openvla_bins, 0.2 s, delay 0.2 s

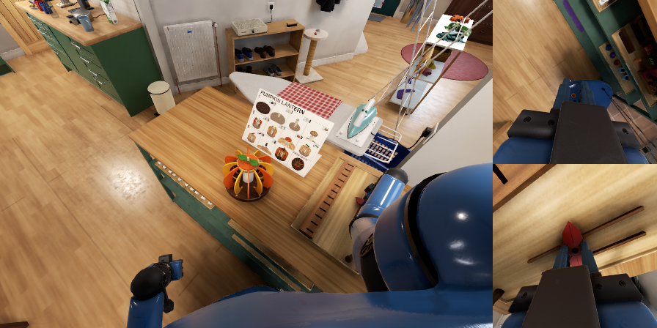R 545 185 931, 0 61 80, 83 -44 34, 26. L -252 356 724, -5 26 96, 99 -10 8, 22. Base. Camera 1741, 0 -60 -80

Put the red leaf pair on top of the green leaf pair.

127 120 118 128 128 128 0 128 128 128 128 128 128 59 128 128 128
